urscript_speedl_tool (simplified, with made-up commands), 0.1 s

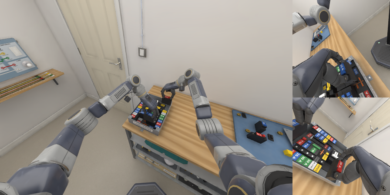R 159 502 542, 0 100 0, -89 0 46, 38, tips 15 19 124, 24 72 126, 6 72 125, -10 43 56, -22 42 51. L 21 507 386, 0 100 0, -89 0 46, 39, tips 15 -18 125, 24 -72 126, 6 -72 125, -10 -43 56, -22 -42 51. Base. Head -3 43. Camera 672, 0 68 73, 100 0 0

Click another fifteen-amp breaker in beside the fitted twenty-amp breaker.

right: speedl(in_tool([-0.003, -0.002, 0.001, 0.00, 0.00, 0.00]), a=5)
right: rq_move(193)
right: set_thumb([-0.005, -0.047, 0.015])
right: set_index([0.001, 0.026, 0.006])
right: set_middle([-0.001, 0.026, 0.010])
right: set_ring([0.000, 0.000, 0.000])
right: set_little([0.000, 0.000, 0.000])
left: speedl(in_tool([0.000, -0.001, 0.011, 0.00, 0.00, 0.00]), a=5)
left: rq_move(192)
left: set_thumb([-0.005, 0.026, 0.006])
left: set_index([0.001, -0.016, 0.002])
left: set_middle([0.002, -0.011, 0.006])
left: set_ring([0.000, 0.000, 0.000])
left: set_little([0.000, 0.000, 0.000])
set_base([0.000, 0.000, 0.00])
set_head([0.00, 0.00])
